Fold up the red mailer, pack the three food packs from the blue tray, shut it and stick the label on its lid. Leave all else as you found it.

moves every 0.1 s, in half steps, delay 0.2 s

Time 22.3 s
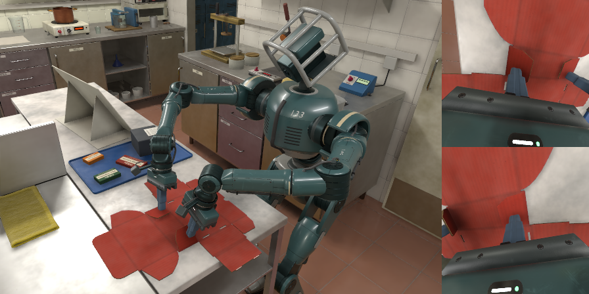C531 R456691465499596473436520574000e464625553 L483687432474596506442480579000e572625419

L493526506
hold
hold
R504492495 L497496501
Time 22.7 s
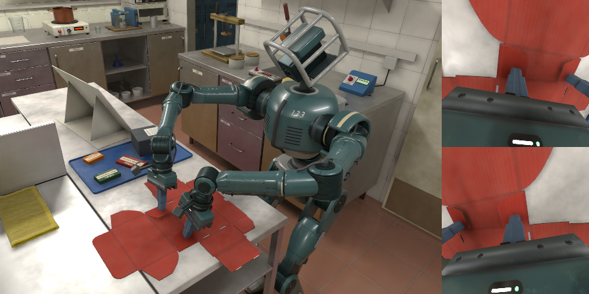C531 R456691465499596473436520574000e464625553 L481691435473596505442480579000e568627421

R507466494 L501470498501498498500
R507430499500498500500 L511434494
R511414514 L528414495498498499500
R517444547505500504500 L554442506495498498500
R523482576508502506500 L576482516492498494500
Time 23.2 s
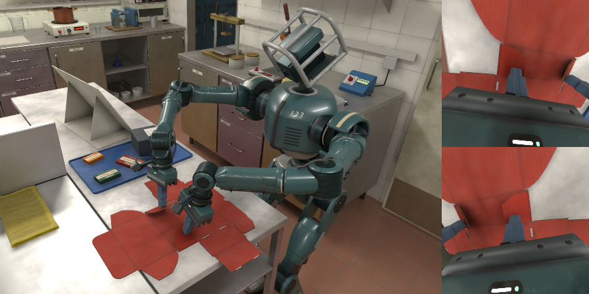C531 R457684465500596473436520574000e464621553 L481684434474597505441480578000e569624420

R526504595510502507500 L587506521492498492500
R529512598510502507500e493480571 L586512523492498492500
R528518600510502507500e496482573 L586516523491498492500
R529518598510502507500 L584516524491498492500e547488488
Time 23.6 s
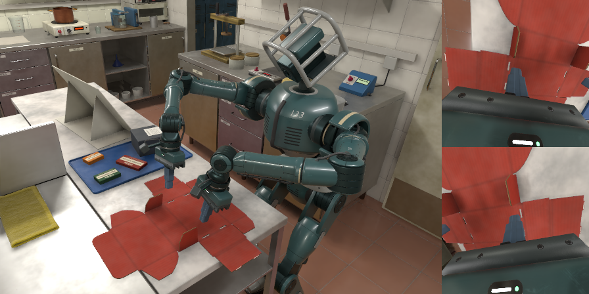C531 R462677478495597478435514575000e462615565 L496677437477597500440486578000e580618416

R529518598510502507500 L585518524491498492500e543488491
R527520593510502507500 L584520522492498492500e540492494
R522542575508502506500 L569538517494498493500
R515562555507502503500 L551556514496498494500
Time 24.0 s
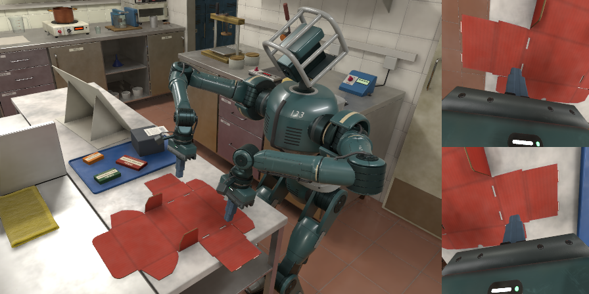C531 R469680499490598484436506577000e462612580 L514681442483598493438495578000e590616414

R508554527 L527556508
R502534510502500501500 L508540501
R500522500 L502528501
R501516498 L499520502
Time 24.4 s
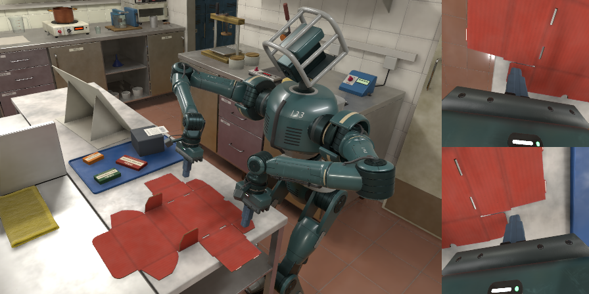C531 R472689511487598489437500577000e462616587 L525689445486599490437499577000e594619412

R503508493 L499520502
R508508486 L499520502501500498500
R513506480
R517506477
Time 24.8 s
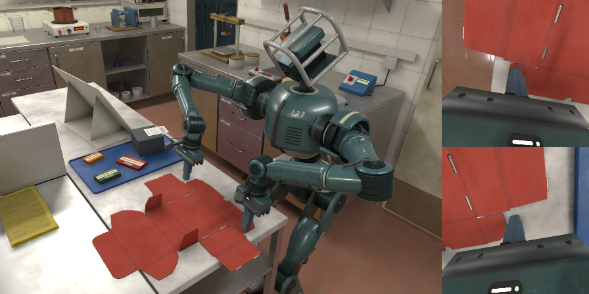C531 R472693512486598489437500578000e461617586 L526692445486598489437500577000e594620412

R512506483
hold
R504498491497500497500
R507488490493498495500
